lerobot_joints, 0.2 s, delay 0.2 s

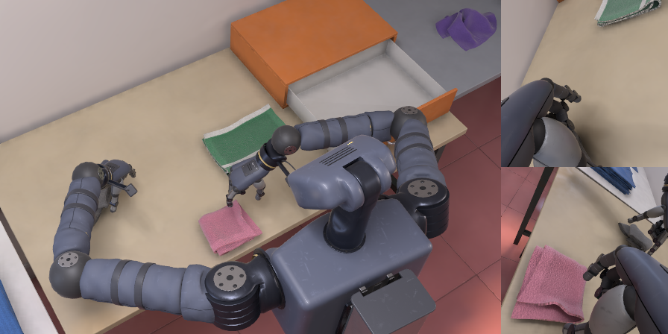R joints 68 36 -84 113 75 -53 -6, 426 2 111, 0 1 -100, 16 99 1, 41, tips 15 8 124, 15 85 126, 6 43 74, -10 40 66, -22 39 59. L joints 76 53 -92 79 104 -41 -32, 611 269 81, 0 -1 -100, -67 75 -1, 72, tips 15 12 123, 15 -106 124, 6 -44 75, -10 -40 66, -21 -39 59. Torso joints 699. Base. Camera -436 512 1615, 51 -31 -80, -47 -88 4
{"right_j1.pos": 68.3, "right_j2.pos": 35.7, "right_j3.pos": -83.9, "right_j4.pos": 112.7, "right_j5.pos": 75.0, "right_j6.pos": -53.3, "right_j7.pos": -5.9, "right_grip.pos": 42, "right_thumb_x.pos": 14.8, "right_thumb_y.pos": 8.5, "right_thumb_z.pos": 124.5, "right_index_x.pos": 15.3, "right_index_y.pos": 84.7, "right_index_z.pos": 125.7, "right_middle_x.pos": 6.4, "right_middle_y.pos": 43.5, "right_middle_z.pos": 74.0, "right_ring_x.pos": -9.6, "right_ring_y.pos": 40.3, "right_ring_z.pos": 66.1, "right_little_x.pos": -21.5, "right_little_y.pos": 38.7, "right_little_z.pos": 59.5, "left_j1.pos": 75.6, "left_j2.pos": 53.2, "left_j3.pos": -92.1, "left_j4.pos": 79.2, "left_j5.pos": 104.2, "left_j6.pos": -41.3, "left_j7.pos": -32.4, "left_grip.pos": 75, "left_thumb_x.pos": 15.2, "left_thumb_y.pos": 12.2, "left_thumb_z.pos": 123.0, "left_index_x.pos": 15.1, "left_index_y.pos": -105.5, "left_index_z.pos": 123.7, "left_middle_x.pos": 6.3, "left_middle_y.pos": -44.0, "left_middle_z.pos": 74.6, "left_ring_x.pos": -9.8, "left_ring_y.pos": -40.2, "left_ring_z.pos": 66.0, "left_little_x.pos": -21.0, "left_little_y.pos": -39.0, "left_little_z.pos": 59.5, "t1.pos": 699.4, "forward.pos": 0.0, "left.pos": 0.0, "turn_left.pos": 0.0}

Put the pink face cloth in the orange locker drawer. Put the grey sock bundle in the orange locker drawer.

{"right_j1.pos": 65.5, "right_j2.pos": 26.0, "right_j3.pos": -86.0, "right_j4.pos": 101.8, "right_j5.pos": 81.1, "right_j6.pos": -52.2, "right_j7.pos": -22.9, "right_grip.pos": 42, "right_thumb_x.pos": 15.0, "right_thumb_y.pos": 8.7, "right_thumb_z.pos": 124.5, "right_index_x.pos": 15.3, "right_index_y.pos": 84.8, "right_index_z.pos": 125.7, "right_middle_x.pos": 6.4, "right_middle_y.pos": 43.5, "right_middle_z.pos": 74.4, "right_ring_x.pos": -9.7, "right_ring_y.pos": 40.4, "right_ring_z.pos": 66.2, "right_little_x.pos": -21.4, "right_little_y.pos": 38.7, "right_little_z.pos": 59.5, "left_j1.pos": 73.3, "left_j2.pos": 49.8, "left_j3.pos": -88.3, "left_j4.pos": 63.6, "left_j5.pos": 107.1, "left_j6.pos": -41.8, "left_j7.pos": -35.3, "left_grip.pos": 74, "left_thumb_x.pos": 15.2, "left_thumb_y.pos": 12.2, "left_thumb_z.pos": 123.2, "left_index_x.pos": 15.7, "left_index_y.pos": -105.7, "left_index_z.pos": 124.3, "left_middle_x.pos": 6.3, "left_middle_y.pos": -44.1, "left_middle_z.pos": 74.7, "left_ring_x.pos": -9.9, "left_ring_y.pos": -40.2, "left_ring_z.pos": 66.0, "left_little_x.pos": -21.6, "left_little_y.pos": -38.8, "left_little_z.pos": 59.7, "t1.pos": 699.4, "forward.pos": 0.1, "left.pos": 0.0, "turn_left.pos": 0.0}
